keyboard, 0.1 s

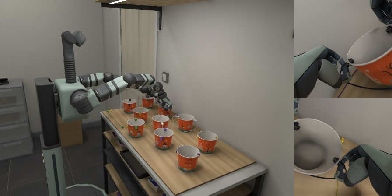R 153 592 1475, -15 98 9, 99 16 -4, 1, tips 14 28 90, 16 46 91, 5 38 52, -9 36 47. L 152 591 1616, 43 89 -15, -90 43 -8, 1, tips 15 -29 90, 15 -47 92, 5 -37 53, -8 -37 47. Base. Camera 677, 1 32 95, 100 -2 0

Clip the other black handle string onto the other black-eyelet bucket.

R> s1 l2 x1 L> a1 f1 j3 x1
